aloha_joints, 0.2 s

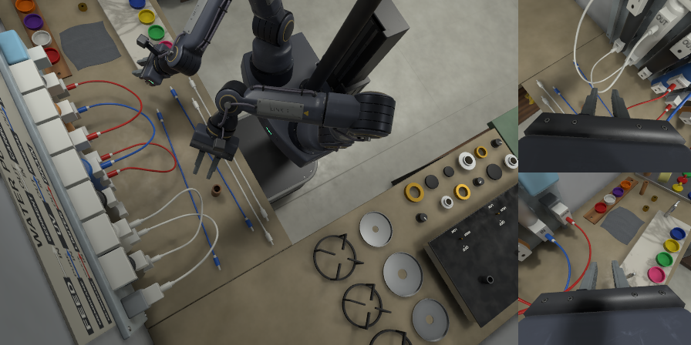R joints -25 26 -7 106 -68 62 102, 510 -236 1041, 40 -54 -74, -73 -67 9, 26. L joints -26 19 7 98 -60 71 98, 501 158 1134, 49 38 -78, 69 -72 9, 25. Torso joints 521. Base. Camera 663 385 2087, -29 -16 -94, -86 48 18
[-0.456, 0.328, 0.117, 1.718, -1.046, 1.231, 1.714, 0.23, -0.441, 0.450, -0.129, 1.847, -1.193, 1.075, 1.784, 0.24, 0.521, 0.000, 0.000, 0.000]

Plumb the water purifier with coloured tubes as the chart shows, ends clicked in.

[-0.419, 0.297, 0.063, 1.821, -1.063, 1.227, 1.827, 0.23, -0.501, 0.519, -0.132, 1.845, -1.133, 1.174, 1.978, 0.24, 0.521, 0.000, 0.000, 0.000]
